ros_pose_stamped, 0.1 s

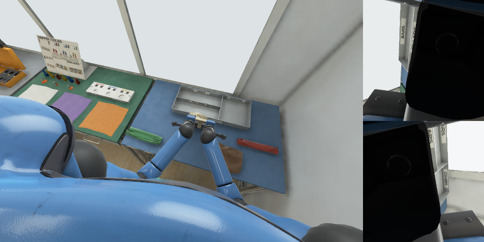R 571 -24 139, 79 0 -61, 61 0 79, 3. L 570 90 140, 79 0 -61, -61 0 -79, 4. Base. Camera 95 20 897, 49 15 -86, 29 -96 0
right_pose: {position: {x: 0.5711, y: -0.0238, z: 0.1392}, orientation: {x: 0.635, y: 0.635, z: 0.312, w: 0.310}}
right_gripper: {position: 0.0030}
left_pose: {position: {x: 0.5705, y: 0.0895, z: 0.1399}, orientation: {x: -0.636, y: 0.633, z: -0.312, w: 0.312}}
left_gripper: {position: 0.0038}
base: {forward: 0.0000, left: 0.0000, turn_left: 0.000}

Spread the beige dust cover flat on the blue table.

right_pose: {position: {x: 0.5577, y: -0.0205, z: 0.1288}, orientation: {x: 0.633, y: 0.634, z: 0.314, w: 0.315}}
right_gripper: {position: 0.0061}
left_pose: {position: {x: 0.5577, y: 0.0940, z: 0.1295}, orientation: {x: -0.635, y: 0.632, z: -0.314, w: 0.314}}
left_gripper: {position: 0.0000}
